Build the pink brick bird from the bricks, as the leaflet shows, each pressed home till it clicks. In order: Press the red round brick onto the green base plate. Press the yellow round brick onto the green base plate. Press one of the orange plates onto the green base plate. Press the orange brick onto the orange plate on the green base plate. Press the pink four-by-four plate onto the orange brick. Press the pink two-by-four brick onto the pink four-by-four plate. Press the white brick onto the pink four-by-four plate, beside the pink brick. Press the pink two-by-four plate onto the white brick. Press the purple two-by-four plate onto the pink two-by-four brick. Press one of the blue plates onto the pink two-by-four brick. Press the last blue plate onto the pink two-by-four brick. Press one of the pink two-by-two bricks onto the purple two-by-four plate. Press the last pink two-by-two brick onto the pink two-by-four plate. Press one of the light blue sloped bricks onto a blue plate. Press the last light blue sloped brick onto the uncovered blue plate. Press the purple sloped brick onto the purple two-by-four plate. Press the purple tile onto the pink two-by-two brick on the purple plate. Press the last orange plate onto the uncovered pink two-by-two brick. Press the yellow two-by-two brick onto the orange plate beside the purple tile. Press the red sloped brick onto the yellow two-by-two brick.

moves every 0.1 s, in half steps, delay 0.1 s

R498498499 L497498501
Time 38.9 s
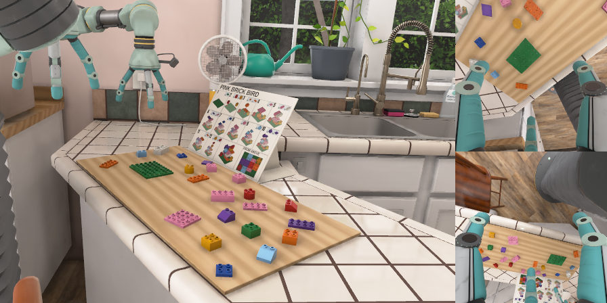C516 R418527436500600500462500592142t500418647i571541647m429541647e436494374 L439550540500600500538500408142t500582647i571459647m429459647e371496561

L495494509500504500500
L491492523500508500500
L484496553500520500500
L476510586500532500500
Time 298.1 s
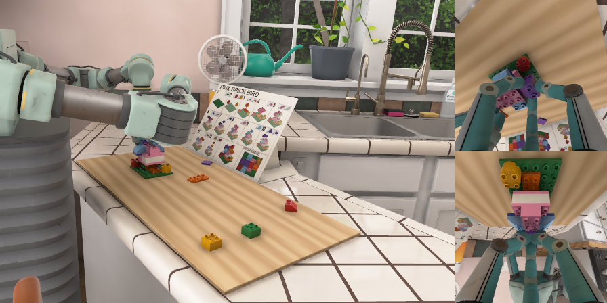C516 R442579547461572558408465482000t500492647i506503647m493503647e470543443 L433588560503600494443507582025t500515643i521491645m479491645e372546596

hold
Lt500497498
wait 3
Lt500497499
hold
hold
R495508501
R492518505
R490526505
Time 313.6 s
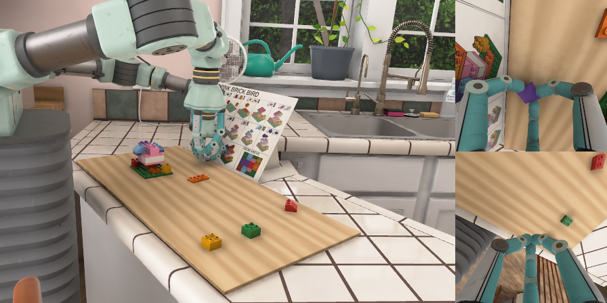C516 R487563466499600500563500423000t500493646i505505647m492503647e472495398 L483603570500600500487500401027t500517629i522492632m478493632e413528573

L450436482498392499500e460480543
L450444482497386501500
L450450482497384501500
L450456482497382501500i486503492
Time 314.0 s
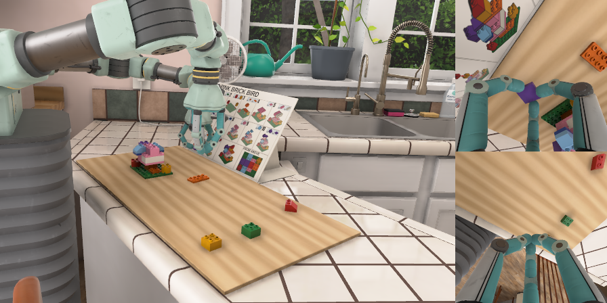C516 R487563466499600500563500423000t500493646i505505647m492503647e472495398 L476593568501600499544499410027t500517629i522492632m478493632e405525580

L449460481497382501500
L449462481496380502500
L449464481496380502500
L449466481496380502500
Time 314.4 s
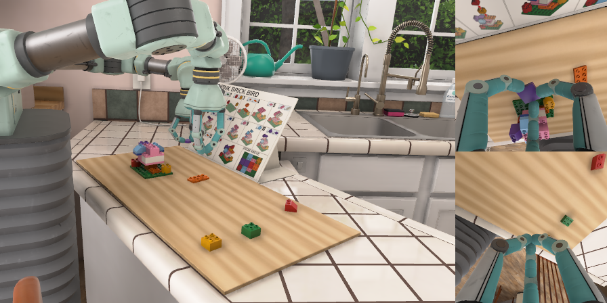C516 R487563466499600500563500423000t500493646i505505647m492503647e472495398 L468587565502600498590498457027t500517629i522492632m478493632e399524585

L449468481496380502500
L449470481496380502500e470518519
L450474479493380503500
L450476482493380503500
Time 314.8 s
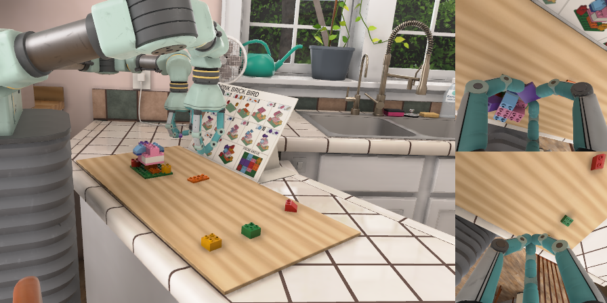C516 R487563466499600500563500423000t500493646i505505647m492503647e472495398 L460582562502600497598499522027t500517629i522492632m478493632e393526589

L450478482495378504500
L450478482495378504500
L450482479495378504500
L450484479495380504500
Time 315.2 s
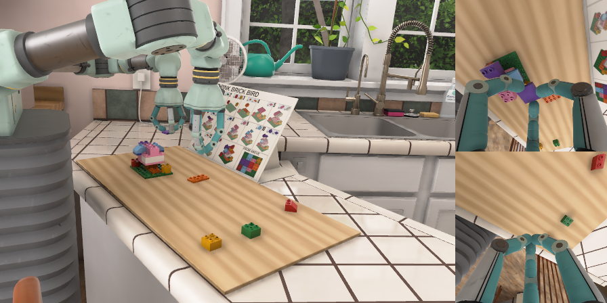C516 R487563466499600500563500423000t500493646i505505647m492503647e472495398 L453579559503600496562501578027t500517629i522492632m478493632e388530592

L449488481494380506500
L449494481494380506500
L449500481494380506500
L451512480494386506500e477552503
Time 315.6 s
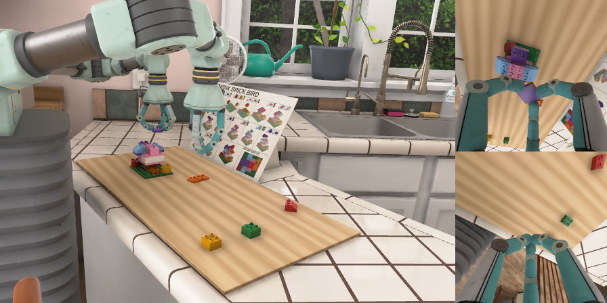C516 R487563466499600500563500423000t500493646i505505647m492503647e472495398 L445577556503600495500505600027t500517629i522492632m478493632e383535594

L458520484495398504500e479556499
L468530487495424504500m515502492
L479532492496452502500
L489522495499476502500
